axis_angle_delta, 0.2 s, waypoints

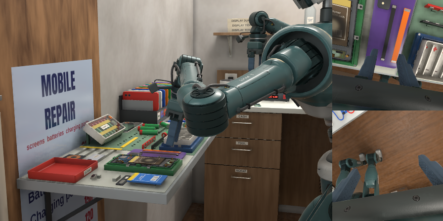R 346 -348 1101, 1 0 -100, 0 -100 0, 110. L 373 275 955, 22 5 -97, 26 -97 0, 37. Base. Camera -188 1239 1230, 51 -84 -17, -86 -52 -1

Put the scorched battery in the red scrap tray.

right position: 0.0 0.0 0.0
left position: 0.0 4.2 0.6; rotation: -0.18 0.98 0.00 4.3; gripper: 6.2
base: 0.0 0.0 0.0
